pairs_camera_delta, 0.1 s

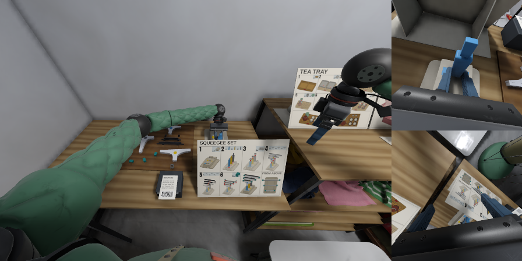R 418 4 458, 0 73 68, -66 51 -55, 110. L 148 74 841, -1 99 -10, -100 -1 1, 25. Base. Camera 700, 0 -73 -68

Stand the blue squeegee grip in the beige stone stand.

R: position x=+0 y=+0 z=+0 | L: position x=+0 y=+5 z=+3 rotation rx=-0.2 ry=+0.0 rz=+0.1 grip=-24 | base forward=+0 left=+0 turn_left=+0.0
